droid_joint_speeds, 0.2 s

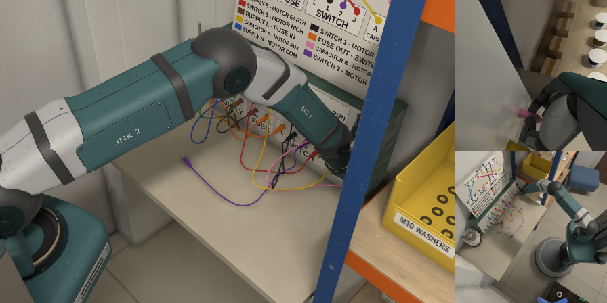R joints 44 69 73 11 96, 589 -463 873, 72 14 -68, -40 -71 -57, 0, tips 16 36 105, 18 57 109, 7 45 63. Torso joints 759. Base. Camera -258 -393 1717, 69 19 -70, 27 -96 1

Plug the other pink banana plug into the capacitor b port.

[0.01, -0.02, 0.04, -0.02, 0.01, 1.00, -0.018, -0.066, 0.039, -0.014, 0.058, 0.045, 0.000, 0.000, 0.000, 0.000, 0.000, 0.000, 0.00]
